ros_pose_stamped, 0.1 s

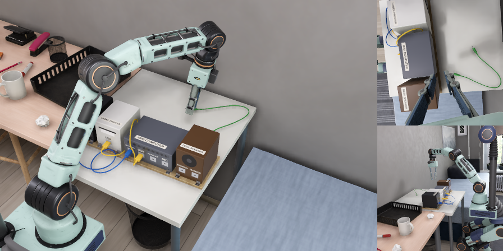R 540 -169 937, -3 17 -99, 99 16 0, 28. Base. Camera -449 -637 1815, 67 32 -66, 46 -89 4
pose: {position: {x: 0.5402, y: -0.1689, z: 0.9372}, orientation: {x: -0.645, y: -0.759, z: -0.054, w: 0.066}}
gripper: {position: 0.0277}
base: {forward: 0.0000, left: 0.0000, turn_left: 0.000}

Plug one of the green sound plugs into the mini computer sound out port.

pose: {position: {x: 0.5783, y: -0.1885, z: 0.9222}, orientation: {x: -0.537, y: -0.840, z: -0.045, w: 0.066}}
base: {forward: 0.0001, left: 0.0000, turn_left: 0.000}
